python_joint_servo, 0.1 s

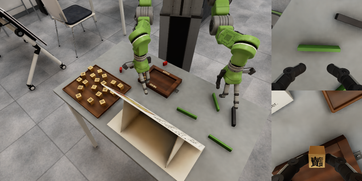R joints -10 -21 73 55 127 138 -81, 475 -134 81, 1 -1 -100, -79 -62 0, 126, tips 18 -103 128, 18 101 130, -18 19 147, -18 -19 147. L joints 11 -15 64 64 118 150 -58, 476 271 95, 0 0 -100, 97 24 0, 126, tips 18 104 128, 18 -104 128, -18 -25 147, -18 25 147. Torso joints 756. Base. Camera 1099 54 782, -60 -22 -77, -26 96 -6
right.servo_j([-0.169, -0.360, 1.280, 0.967, 2.210, 2.406, -1.413])
right.gripper.move(0.126)
right.move_thumb(0.018, -0.103, 0.128)
right.move_index(0.018, 0.101, 0.130)
right.move_middle(-0.018, 0.019, 0.147)
right.move_ring(-0.018, -0.019, 0.147)
left.servo_j([0.184, -0.265, 1.124, 1.125, 2.060, 2.621, -1.020])
left.gripper.move(0.126)
left.move_thumb(0.018, 0.104, 0.128)
left.move_index(0.018, -0.104, 0.128)
left.move_middle(-0.018, -0.025, 0.147)
left.move_ring(-0.018, 0.025, 0.147)
torso.move(0.756)
base.move(0.000, 0.000, 0.000)

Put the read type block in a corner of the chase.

right.servo_j([-0.317, -0.301, 1.250, 0.922, 2.241, 2.376, -1.485])
right.move_thumb(0.018, -0.104, 0.128)
right.move_index(0.018, 0.104, 0.128)
right.move_middle(-0.018, 0.011, 0.145)
right.move_ring(-0.018, -0.011, 0.145)
left.servo_j([0.185, -0.265, 1.123, 1.125, 2.062, 2.621, -1.020])
left.move_index(0.018, -0.103, 0.128)
